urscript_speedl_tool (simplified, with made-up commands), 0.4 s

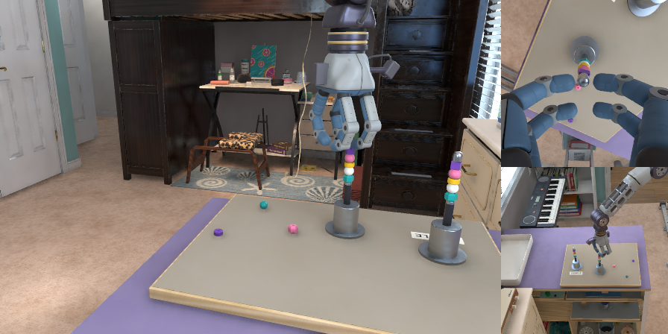R 146 166 627, 1 100 0, 31 0 -95, 18, tips 18 -17 131, 18 17 131, -18 17 130, -18 -17 130. Base. Camera 334, 0 30 95, 100 0 0

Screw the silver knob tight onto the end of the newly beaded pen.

speedl(in_tool([0.017, 0.037, -0.001, -0.01, -0.01, -2.17]), a=5)
rq_move(218)
set_thumb([0.000, 0.000, 0.000])
set_index([0.000, 0.000, 0.000])
set_middle([0.000, 0.000, 0.000])
set_ring([0.000, 0.000, 0.000])
set_base([0.000, 0.000, 0.000])
